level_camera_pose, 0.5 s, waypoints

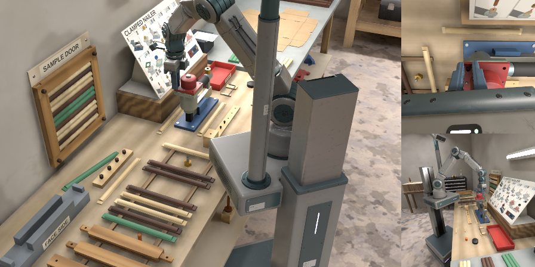R -100 987 1656, 0 100 0, 32 0 95, 13. Base. Camera 1179, 0 59 81, 100 1 0
R475747664500600500532500595013 B500500500

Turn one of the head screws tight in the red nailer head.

R476747663500600500431500572012
